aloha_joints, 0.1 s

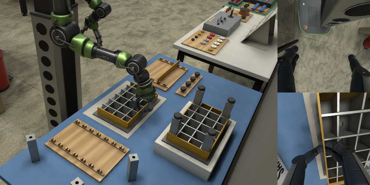R joints 0 -4 91 -5 -54 -165, 474 -219 45, -10 7 -99, -97 20 12, 3, tips 0 -10 145, 12 10 146, -12 11 147. L joints 3 -62 122 -4 -106 -5, -49 223 78, -10 0 -99, -99 5 10, 126, tips 0 75 145, 12 -74 147, -12 -74 147. Torso joints 788. Base. Camera 727 -1098 822, -24 77 -60, 93 36 9
[0.045, -1.080, 2.126, -0.071, -1.844, -0.091, 1.00, 0.000, 0.075, 0.145, 0.012, -0.074, 0.147, -0.012, -0.074, 0.147, 0.001, -0.076, 1.596, -0.091, -0.943, -2.883, 0.02, 0.000, -0.010, 0.145, 0.012, 0.010, 0.146, -0.012, 0.011, 0.147, 0.788, 0.000, 0.000, 0.000]

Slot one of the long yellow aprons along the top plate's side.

[0.045, -1.081, 2.126, -0.072, -1.843, -0.092, 1.00, 0.000, 0.075, 0.145, 0.012, -0.074, 0.147, -0.012, -0.074, 0.147, -0.002, -0.086, 1.679, -0.087, -1.017, -2.887, 0.10, 0.000, -0.017, 0.145, 0.012, 0.015, 0.146, -0.012, 0.016, 0.147, 0.788, 0.000, 0.000, 0.000]
